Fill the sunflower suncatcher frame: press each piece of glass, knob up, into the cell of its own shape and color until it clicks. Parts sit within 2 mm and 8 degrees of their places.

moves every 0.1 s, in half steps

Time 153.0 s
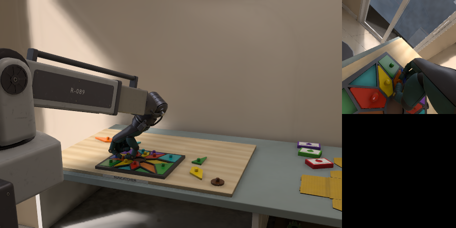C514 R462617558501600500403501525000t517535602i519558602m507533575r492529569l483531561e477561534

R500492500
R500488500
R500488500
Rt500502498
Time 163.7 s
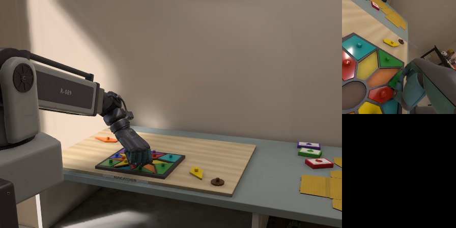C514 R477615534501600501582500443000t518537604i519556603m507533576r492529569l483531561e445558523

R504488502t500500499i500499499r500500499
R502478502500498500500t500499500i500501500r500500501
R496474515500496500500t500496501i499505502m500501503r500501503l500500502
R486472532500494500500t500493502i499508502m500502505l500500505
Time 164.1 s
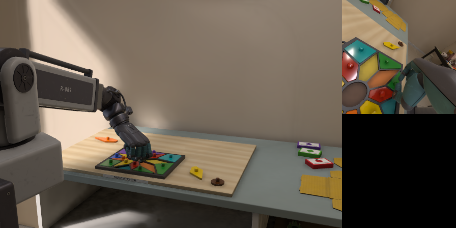C514 R477611535501600501583500444000t517536604i519557603m507533576r492530570l483531562e444554524

R476476555500490500500t500491500i498510502m500502506r499502504
R466480574500486500500i499508501m499502505r499501503l500500505
R460486589500484500500t500498499r499501503
R455492596500482502500m500501503r500500502
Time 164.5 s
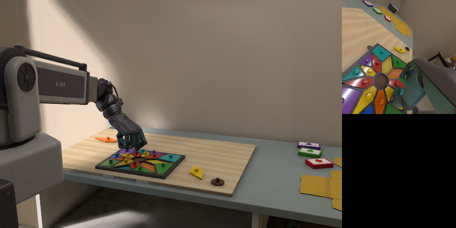C514 R468606552501600500589499454009t517528604i518567605m506536583r491531576l482531567e438551535

R453494600502482502500r500500502l500501502
R453496600502482502500m500501502l500501502
R453498602500480502500m500500502r500500501
R453500602500480500500l500501502
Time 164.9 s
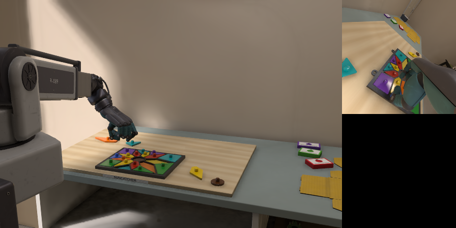C514 R458605574501600500594499467008t517528604i518568605m506536586r491531578l482531569e429551553

R453504600502480500500
R453506600502480502500m500500501
R455506600502482502500
R455508598502482502500
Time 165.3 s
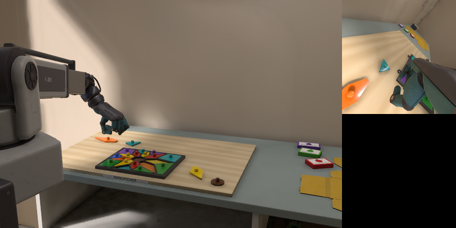C514 R447606596501600500598499480008t517528604i518568605m507536587r491531578l482532570e420552570

R458508591502482502500
R463508581502484500500
R473510563500488500500
R481512544500490502500
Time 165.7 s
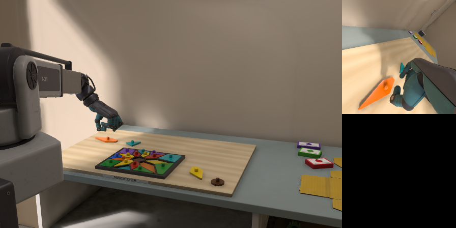C514 R439608612501600500600499491008t517528604i518568605m507536587r491531578l482532570e413554585

R489514525
R495516513
R500518504
R502516502
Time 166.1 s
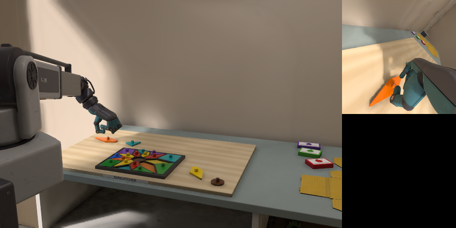C514 R438611615500600500600500492008t517528604i518568605m507536587r491531578l482532570e411557588

R502510500
R502506500
hold
hold
hold
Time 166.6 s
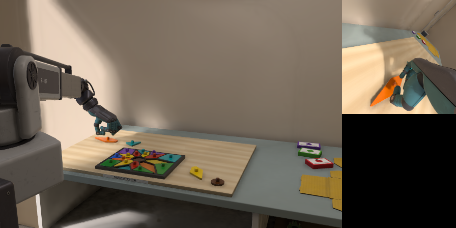C514 R438613615500600501600500492008t517528604i518568605m507536587r491531578l482532570e411558588

R500510502t500503500i500497500
R500520502502500498500t500505500i500495499
R500522502
R502520500500500500500i501495499
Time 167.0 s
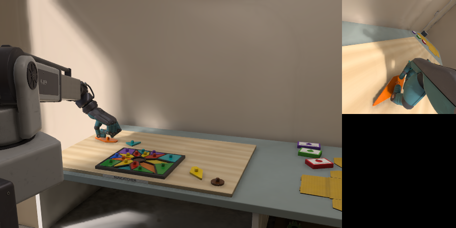C514 R438615615501600501600499492003t517532604i518564605m507536587r491531578l482532570e411561588

R502512500i501496499
Rt500501500i500496499
Rt500497500i500496500
Ri500496500
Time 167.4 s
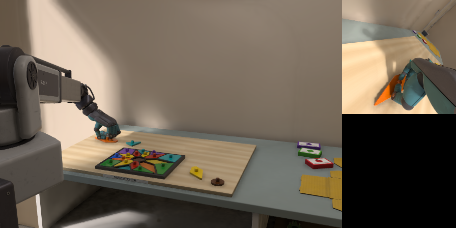C514 R438617615501600501600499492000t517533603i519559603m507536587r491531578l482532570e411563588

Rt500500501i500500501
Rt500504499i500499499m500500498r500499498l501500499
Rm500498496r500499496l501499497
Rt500504499i500497499m500498496l501499496
